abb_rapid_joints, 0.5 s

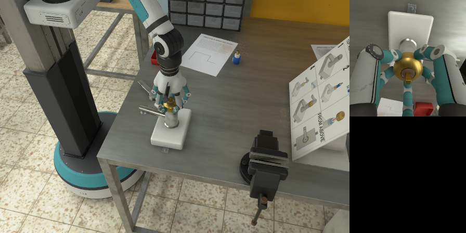R joints 30 49 86 0 45 -162, 588 -300 144, 0 0 -100, -67 74 0, 48, tips 0 -31 145, 30 -10 145, 20 26 145, -19 27 146, -30 -10 146. Torso joints 869. Base. Camera 787 -995 878, -17 65 -74, 97 24 -2
MoveAbsJ [29.6,49.3,85.9,-0.2,44.8,-161.8], vmax, fine, tool0;
g_MoveTo 48.3;
Set_thumb [0.0,-31.1,145.4];
Set_index [30.1,-10.0,145.4];
Set_middle [19.6,26.0,145.4];
Set_ring [-19.1,26.6,145.7];
Set_little [-30.3,-10.2,145.8];
Set_torso [868.5];
Set_base [0.0,0.0,0.0];

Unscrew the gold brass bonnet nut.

MoveAbsJ [29.6,49.3,85.8,-0.1,45.0,-158.2], vmax, fine, tool0;
g_MoveTo 50.2;
Set_thumb [0.0,-32.2,145.4];
Set_index [30.8,-10.2,146.0];
Set_middle [19.4,26.7,145.4];
Set_ring [-20.0,26.7,145.7];
Set_little [-30.9,-10.1,146.4];
Set_base [0.0,0.1,0.0];
